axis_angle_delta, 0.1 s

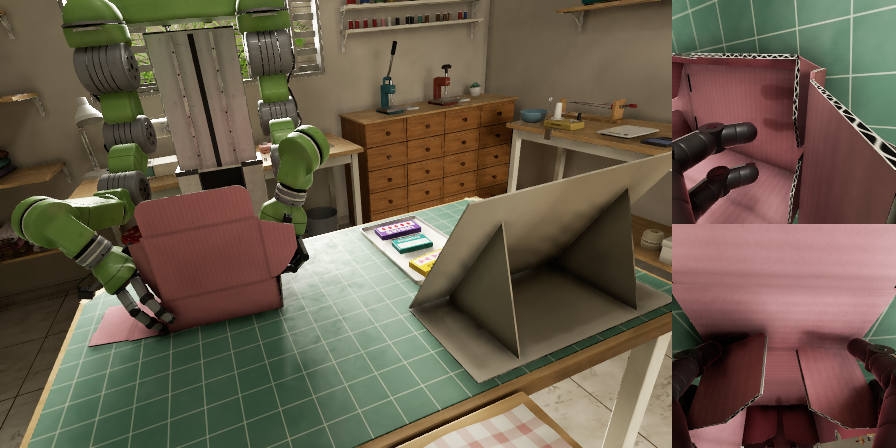R 501 -114 27, -2 57 -82, -100 -3 0, 104, tips 19 -60 146, 18 61 146, -18 81 141, -18 -82 139. L 504 89 59, -1 -42 -91, 3 91 -42, 40, tips 18 28 131, 18 -28 131, -18 -28 131, -18 28 130. Base. Camera 1206 88 453, -89 19 -41, 25 96 -9

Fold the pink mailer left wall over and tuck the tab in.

right position: -0.2 0.1 -0.9; rotation: 0.66 -0.18 0.73 0.2; gripper: 10.4; thumb: 0.0 0.2 0.1; index: 0.0 0.1 0.0; middle: 0.0 -0.2 0.1; ring: 0.0 0.2 0.1
left position: 0.3 0.1 1.2; rotation: 1.00 -0.02 -0.05 5.0; gripper: 3.7; thumb: 0.0 -0.3 -0.1; index: 0.0 0.0 0.0; middle: 0.0 0.0 0.0; ring: 0.0 -0.1 0.0
